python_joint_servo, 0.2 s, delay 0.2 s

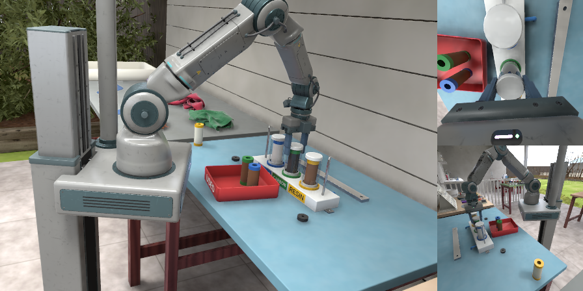R joints -10 44 30 97 -28 47 -64, 518 285 128, -1 0 -100, 89 46 -1, 53. Torso joints 544. Base. Camera 240 -913 557, 1 94 -34, 100 1 7
arm.servo_j([-0.182, 0.768, 0.531, 1.688, -0.492, 0.829, -1.114])
arm.gripper.move(0.053)
torso.move(0.544)
base.move(0.000, 0.000, 0.000)

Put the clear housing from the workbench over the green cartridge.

arm.servo_j([-0.184, 0.773, 0.528, 1.687, -0.494, 0.825, -1.112])
arm.gripper.move(0.048)
